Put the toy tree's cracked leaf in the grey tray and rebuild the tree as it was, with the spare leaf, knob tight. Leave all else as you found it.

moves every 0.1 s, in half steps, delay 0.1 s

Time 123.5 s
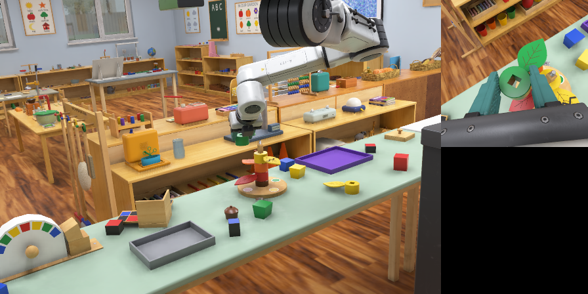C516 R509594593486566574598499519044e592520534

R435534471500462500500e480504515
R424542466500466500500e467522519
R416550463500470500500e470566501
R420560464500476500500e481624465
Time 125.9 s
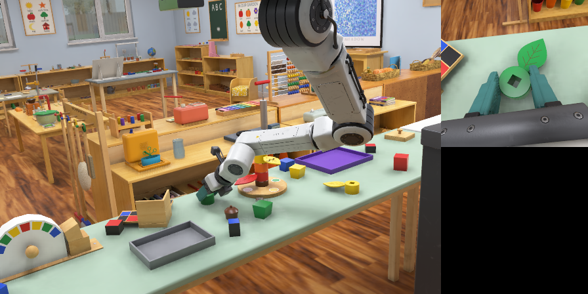C516 R478637579452566558577500563044e577568512

hold
R500502500500500500514
hold
hold
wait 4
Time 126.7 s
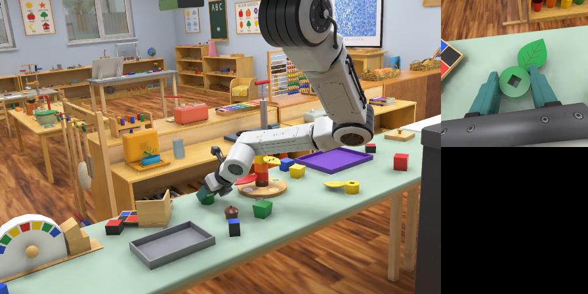C516 R478637579452566558577500563044e577568512

hold
R500498500
hold
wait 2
R500474500e505504489
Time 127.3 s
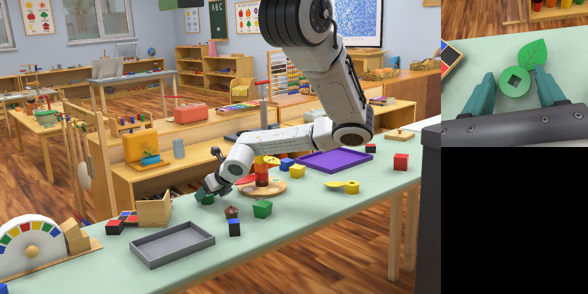C516 R478637579452566558577500563058e577568512

R502446501e513502485
R511418505500504500500e523490492
R525404510500510500500e530480499
R547402520498520499500
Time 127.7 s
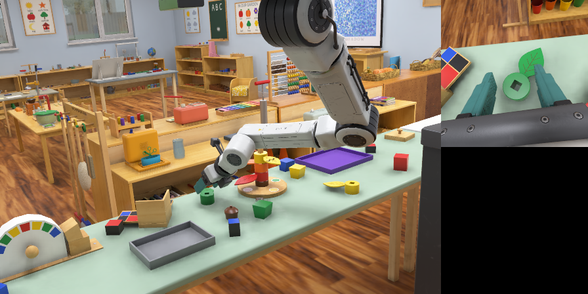C516 R478627579453566559578500563058e580567510

R565410529498528499500
R581422537497534498500
R591432541497538498500
R593442541497538498500e526480498
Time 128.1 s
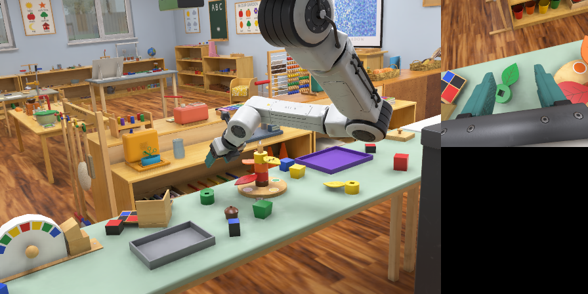C516 R491608585465567565588500547058e586564508

R595448539498540499500e524476504
R593454541498540499500
R589462537496540499500
R580474532496538499500
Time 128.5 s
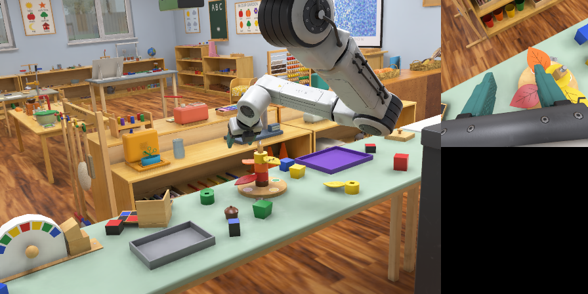C516 R511597593485569571598500521058e591561507

R569488526497536500500
R546506518498528499500e494502505
R525516510498520499500e494498508
R509512504
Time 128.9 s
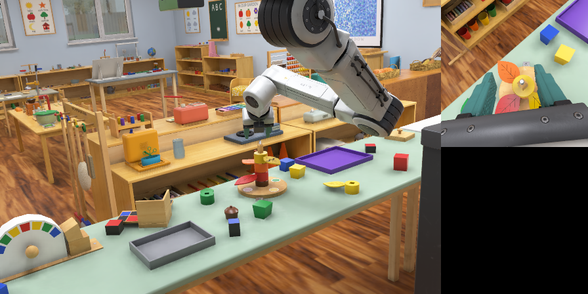C516 R525595599502571571600501496058e590561507

hold
hold
hold
R501516498e507490505
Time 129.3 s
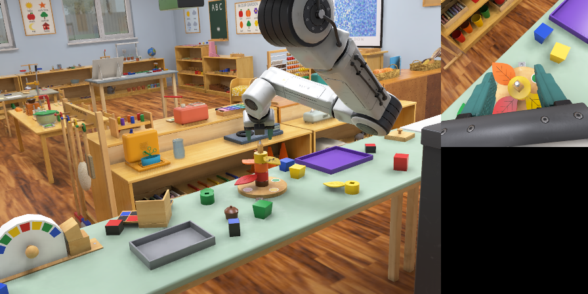C516 R526596600505571570600500492058e590561508

R501534498e514476515
R500542500e516466523
R500540500e514460529
R500540500e511458532
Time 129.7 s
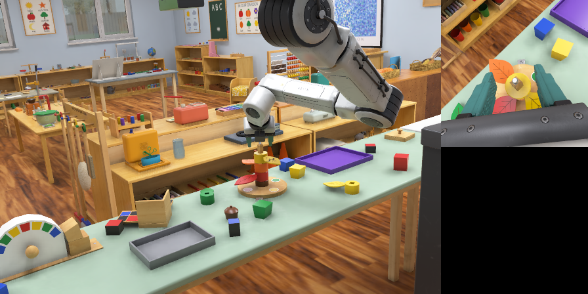C516 R526603600506571570600500492058e592557510

R498538499e506456536
R501534498e503458534
R501526498e501464530
R501516498e499480519
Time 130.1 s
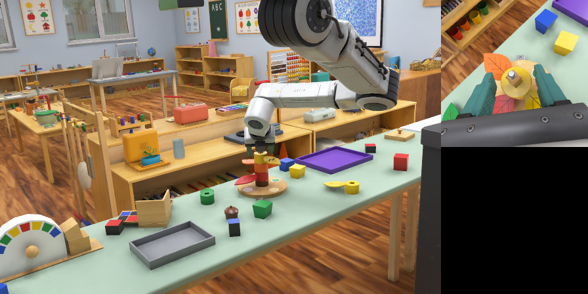C516 R526611599506571571600500492058e594548517

Re499492509
hold
R500498500500500500460
R500498500500500500460
R500500500500500500460
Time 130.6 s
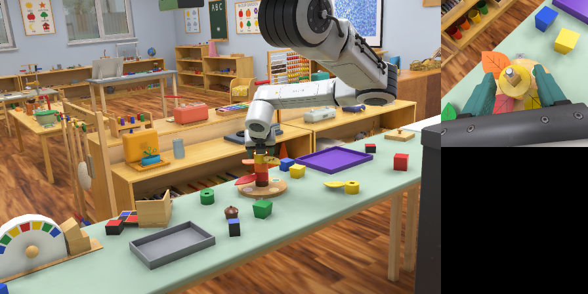C516 R526612599505571570600500492058e594545520

R500500500
R500500500500500500460
R500498500500500500490
R500498500500500500490
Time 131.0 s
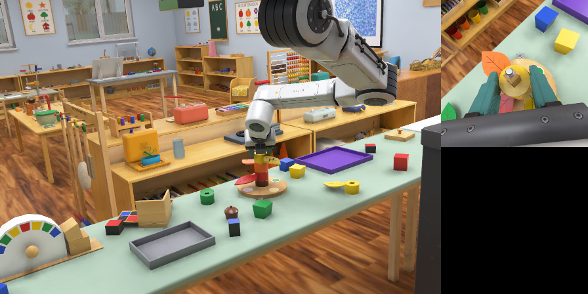C516 R526612599505571570600500492044e594546520

R500500500500500500490
R500500500
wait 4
R500474500
R500446500
R500414500
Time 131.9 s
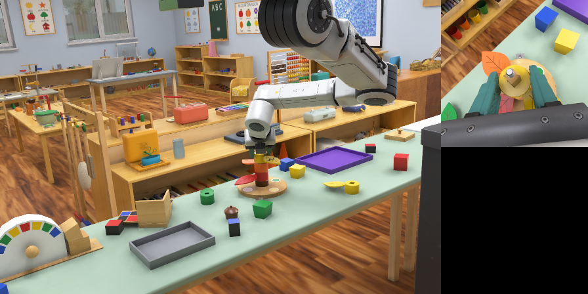C516 R526610599505571570600500492044e594545520

R497402498500498500500
R479410485500488500500e517448514
R456436469500476500500e514456512
R439468458500466500500e507472507
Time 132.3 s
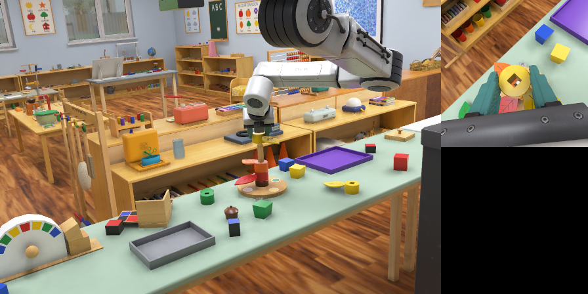C516 R525592598503571570600500495044e597536522

R433494453500462500500e502486504
R431508452500460500500
R430514451500460500500
R429516448500460500500
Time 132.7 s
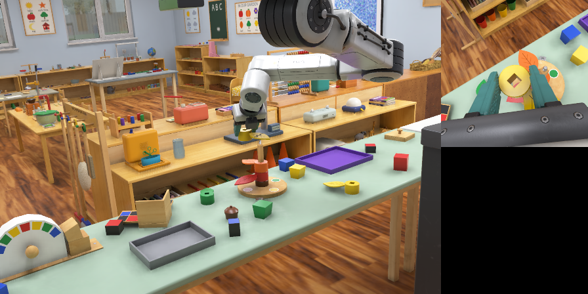C516 R511589589485571569598500521044e598532523

R427518444499460502500e491496513
R428520440499460502500e486494517
R428520435500460500500e482496519
R426522428500460500500e476502520
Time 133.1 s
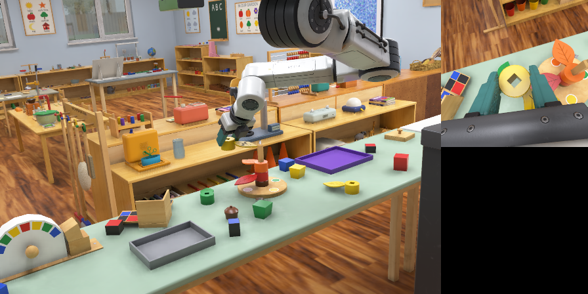C516 R496593578466571562588500548044e596531526

R423524422500460500500e472508522
R422524416500462500500e466514525
R425524411500466500500e462520522
R429526406500470500500e459530517
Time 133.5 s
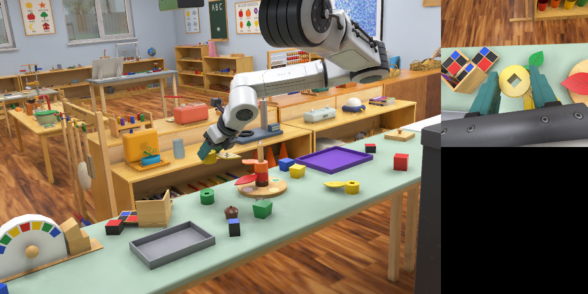C516 R480598562450571550571500571044e590533530

R434524403500474500500
R441526400499480502500
R448524403499484502500
R460520418500490500500
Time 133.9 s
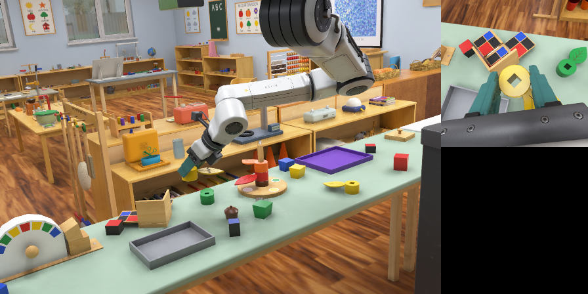C516 R467603542441571540556500583044e581542532

R471518436498494499500e478568465
R479518446498496499500e500604410
R481518450500496500500e508632359
R481514457500496500500e501616352
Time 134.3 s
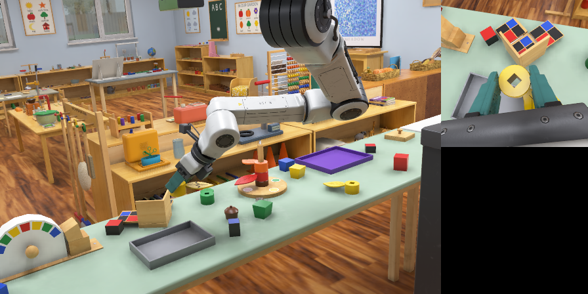C516 R460608527440571536552500586044e577558523

R486514468500496500500e491588369
R488514472500496500500e486566380
R489516470500496500500e479558380
R488514472500496500500e472550380
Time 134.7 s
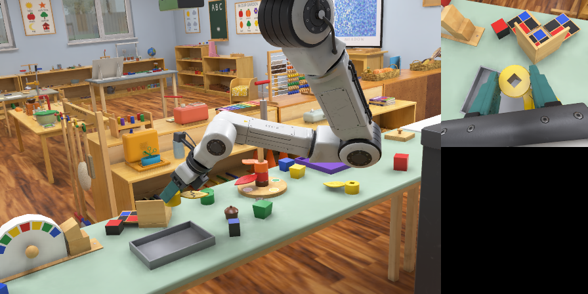C516 R457611520438571534549500587044e576578495

R489516473500496500500e468542382
R486520471500494500500e465530393
R480540459500488500500e482514441
R477562452500484500500e501500496
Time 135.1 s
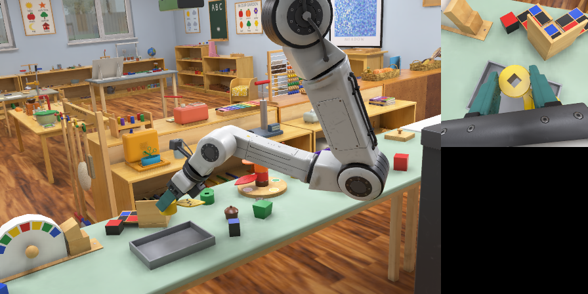C516 R454614514437571532546500589044e570587471

R485564462500484500500e511494522
R494546481500488500500e511492530
R499524494e508494520
hold
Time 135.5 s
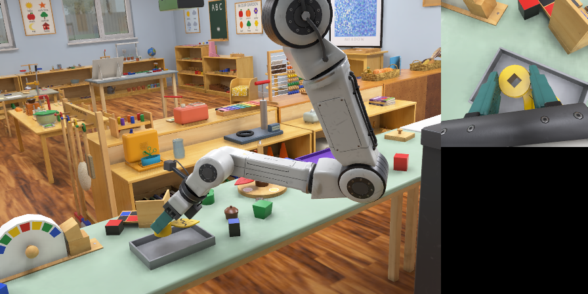C516 R450626507434571526537500593044e571586472

hold
hold
hold
R503512500e505496511
R503524500
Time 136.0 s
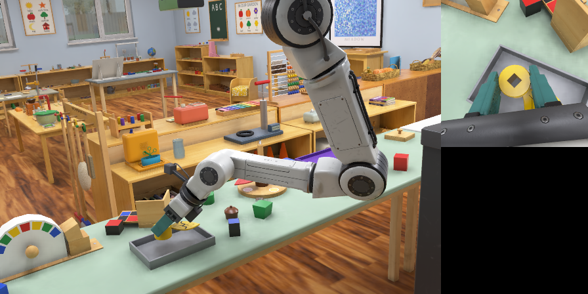C516 R450627506434571525536500593044e571586473

R503530500
R501528498
R501526498e499502494
R502524501e497502490
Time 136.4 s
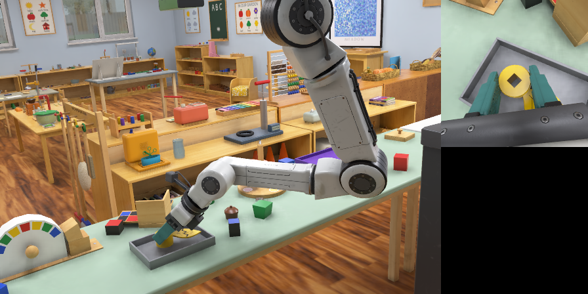C516 R451633506434571525536500593044e572586475

R500514500
hold
hold
R500502500500500500514
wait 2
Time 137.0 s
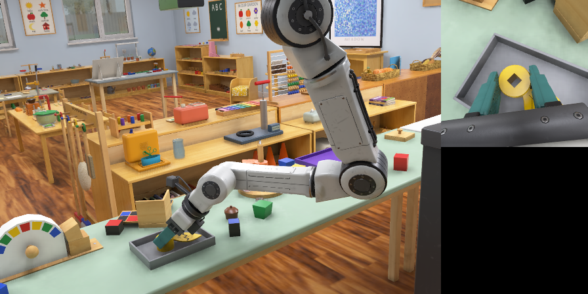C516 R451635506434571525536500593044e571586474

hold
hold
hold
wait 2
R500474500
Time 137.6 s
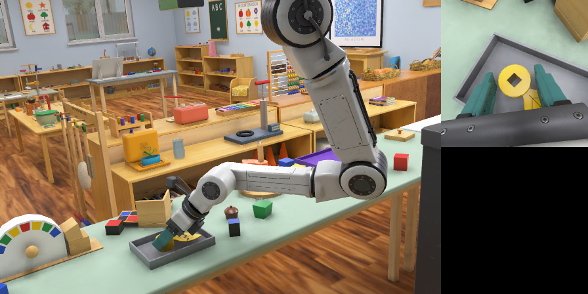C516 R451636506434571525536500593058e571586474

R502448501
R512426514500502497500e511492522
R527420531497502493500
R547432552496504492500
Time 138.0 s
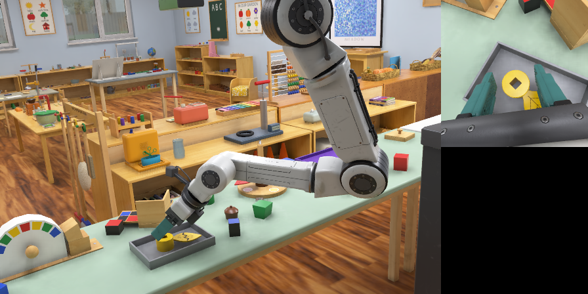C516 R452627507435571526537500593058e573585475

R561454570495508489500
R572474582495508487500e520488509
R572486585495508487500e519490508
R575496584495510487500e516490511
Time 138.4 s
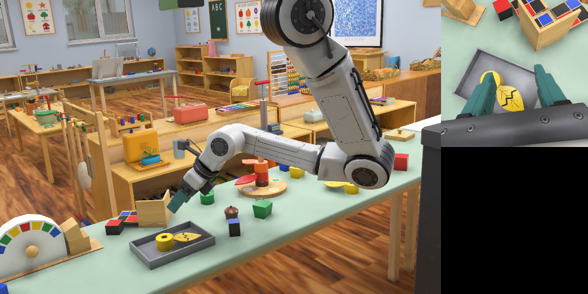C516 R463616521441577526540500592058e577582479

R577500585495510487500e516488516
R579500582494508488500e517486517
R581500579494508488500e516486519
R584502576493508485500e517484521
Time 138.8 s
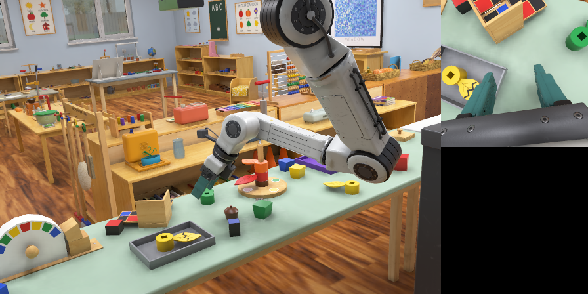C516 R479615538450583526546500589058e580580482

R587502575493510485500e519480525
R590500570494510488500e523476526
R592500567494510488500e527474524
R596500562492508487500e527472524
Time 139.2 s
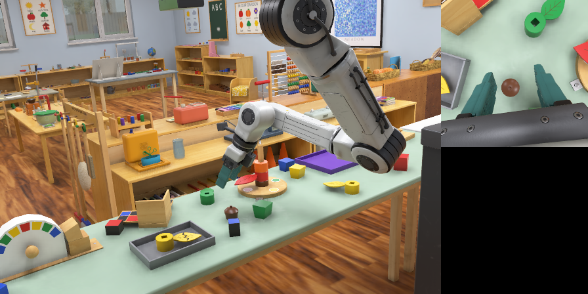C516 R497616553460588524552500586058e585576487

R598500556492508487500e528470522
R601500551492508487500e532468517
R603500548494508488500e531468515
R608500541494508488500e533468508
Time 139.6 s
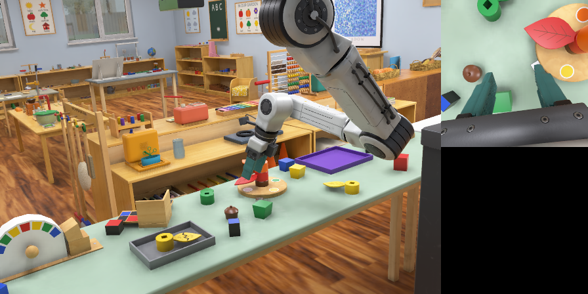C516 R518616565469593520556501583058e591570492

R608498534494508488500e533468506
R610498528492508490500e532468500
R612500522492508490500e531468497
R615500514492508490500e532470493
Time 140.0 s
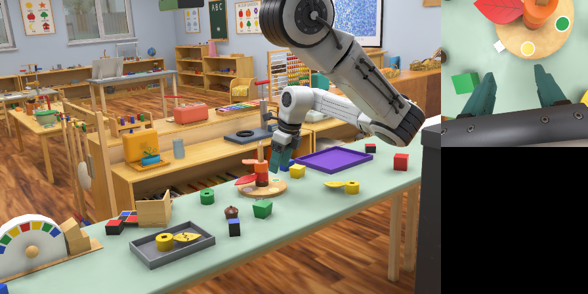C516 R540616573477596517561500579058e597563493

R615498510492508490500e530470492
R612498507492508490500e526470494
R612500507492508490500e524470497
R615504507491508489500e522470500
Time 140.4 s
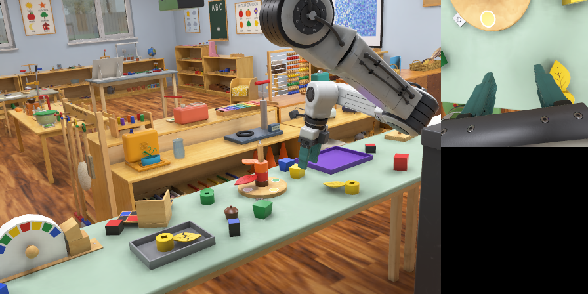C516 R564616576485598513565500576058e603557491

R613508506491508489500e518472505
R607514507489508488500e512474514
R597522504489510488500
R568528504489510488500
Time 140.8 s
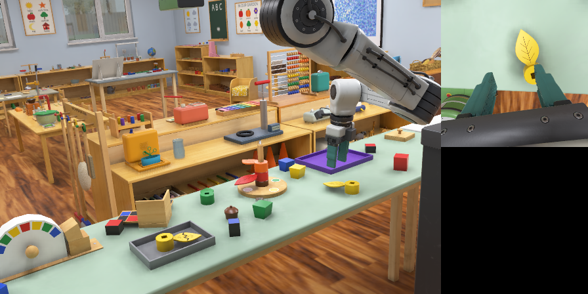C516 R587618577493600506570500572058e607551492

R537530499490508490500
R513520499
hold
hold
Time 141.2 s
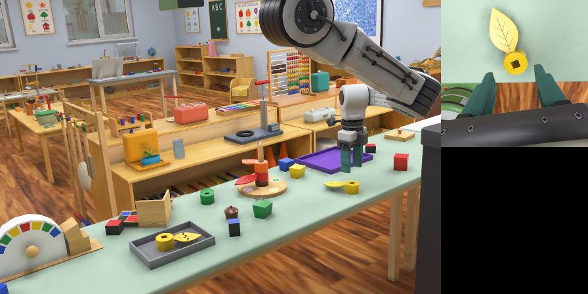C516 R597623577499600500573501568058e607549496

hold
hold
R501516498
R501534498500502500500
R500544497
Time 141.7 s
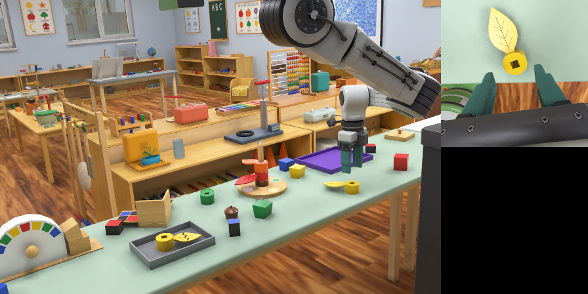C516 R597624577500600500573500568058e606549496

R500542497
R501542498
R502540501
R500536500
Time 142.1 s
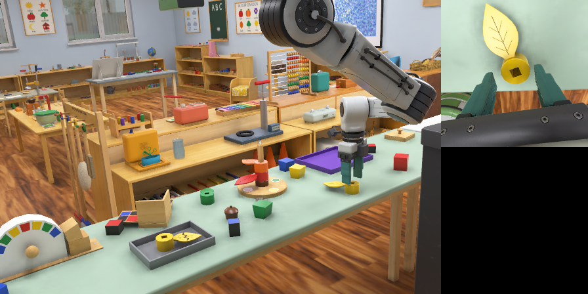C516 R597633577500600500574500567058e604553497

R498530499
hold
R500504500
hold
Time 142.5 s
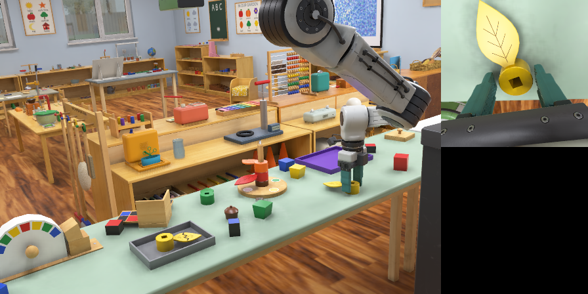C516 R597639577500600500574501567058e602555498

R501500498500500500460
R500500500500500500460
R500500500500500500460
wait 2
R500498500500500500460
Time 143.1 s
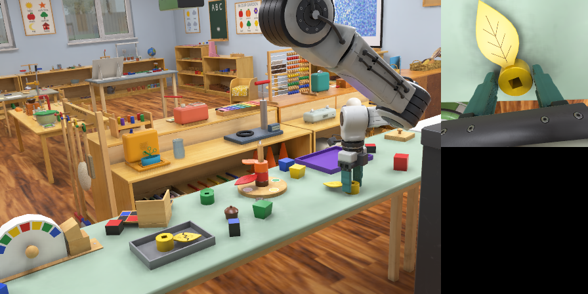C516 R597639577500600500574500567049e602555498

R500498500500500500490
R500498500500500500490
R500500500500500500490
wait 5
R500474500
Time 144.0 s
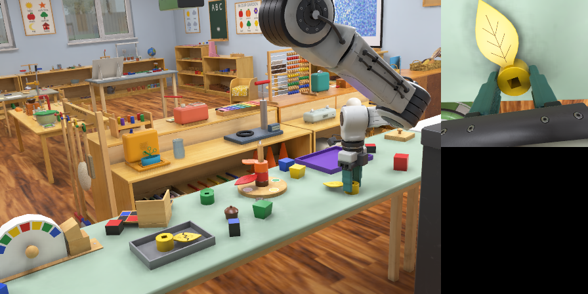C516 R597639577500600500574500567044e602555498

R500446500
R497414500500496500500e525474488
R489400502500488500500
R479404505500476500500
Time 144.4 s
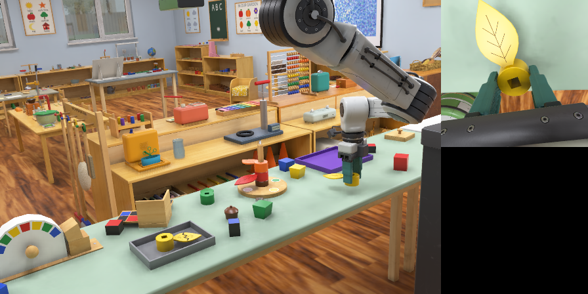C516 R597630577500600500573500568044e605552497

R470422508500466500500
R463446511500462500500
R463464511500462500500
R464478509497460500500
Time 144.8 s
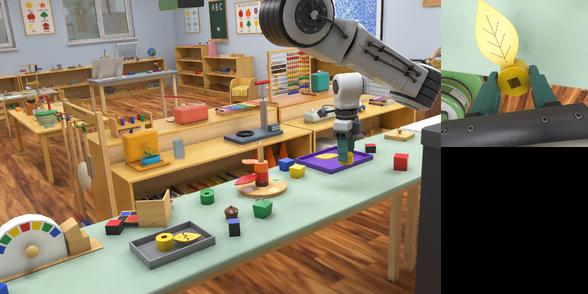C516 R591613578500600501557499582044e609544498

R467484509497460500500
R464486509500460500500
R466484510502462501500
R463484511500462500500e493492520
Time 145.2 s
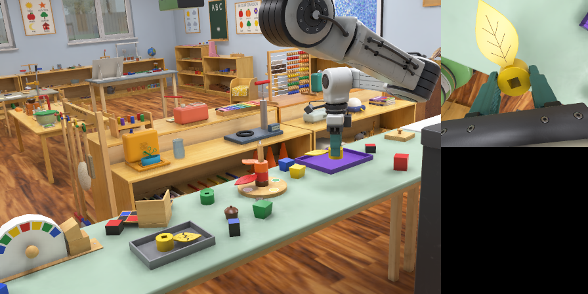C516 R584609580500600500531500595044e609541502

R463486511500460500500e492494521
R464486509500460500500e493492520
R466484510500460500500
R466484510500462500500
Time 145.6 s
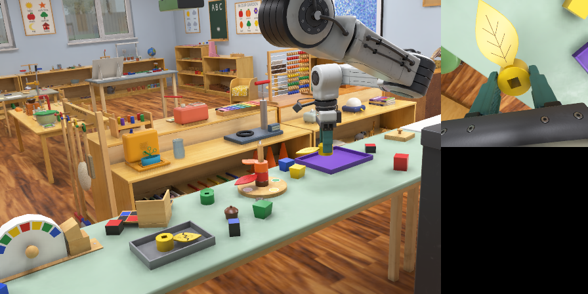C516 R576606583500600500503500600044e608539506

R464486509500462500500
R464486509500460500500
R466484510500460500500
R466484510499460502500
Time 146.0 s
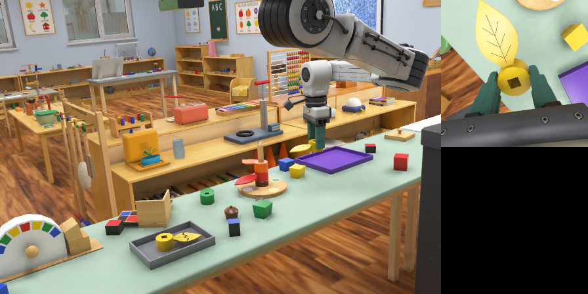C516 R569603585500600500475500597044e606536511

R464486509499462502500
R464486509500462500500
R464484509500460500500
R464484509500460500500e485494521
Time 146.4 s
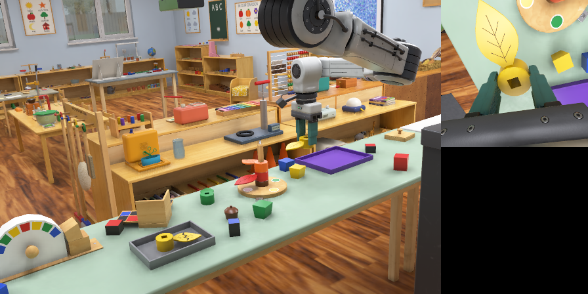C516 R562600587500600500449500586044e604533516

R466486510500460500500
R466486510500462500500
R466484510500462500500
R464484509500460500500
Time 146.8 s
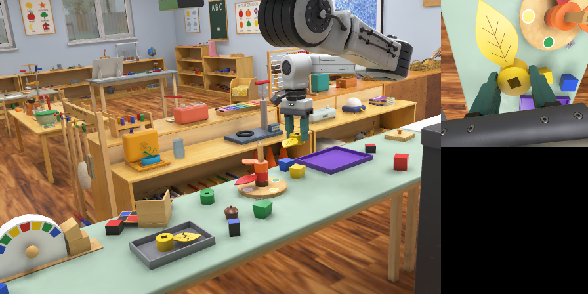C516 R555597589500600500427500568044e601531521

R464486509500460500500
R464486509500460500500
R466484510500462500500
R466484510500462500500
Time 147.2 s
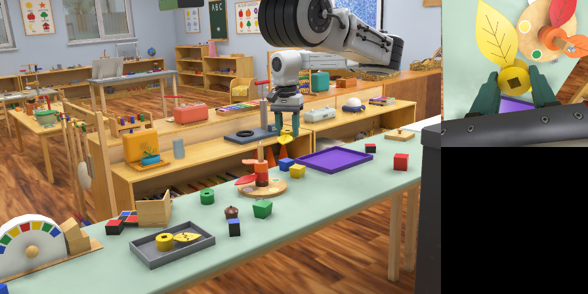C516 R547594591500600500410500544044e598528526

R464486509500460500500
R464486509500460500500
R464486509500460500500
R466486510500462500500
